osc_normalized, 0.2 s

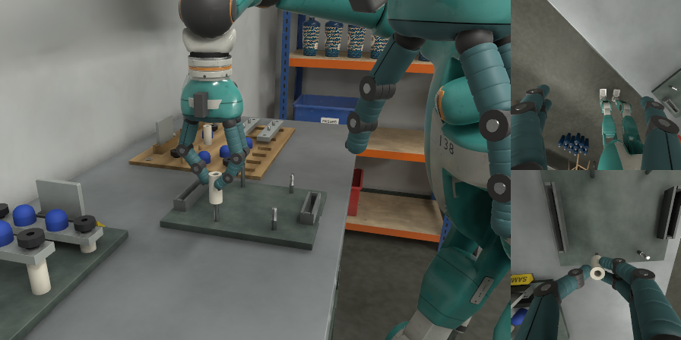R 541 -122 940, -1 0 -100, -76 65 1, 9, tips 0 -14 145, 12 12 146, -12 12 146. L 508 232 1076, 0 0 -100, 0 -100 0, 126, tips 0 75 145, 12 -74 147, -12 -74 147. Base. Camera 736 435 1180, -40 -84 -36, -91 42 2

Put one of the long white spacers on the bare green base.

[0.000, 0.000, -0.113, 0.000, 0.000, 0.000, 1.00, 0.000, 0.000, 0.000, 0.000, 0.000, 0.000, 0.000, 0.000, 0.000, 0.000, 0.000, 0.000, 0.000, 0.000, 0.000, -1.00, 0.000, 0.000, 0.000, 0.000, 0.000, 0.000, 0.000, 0.000, 0.000, 0.000, 0.000, 0.000]
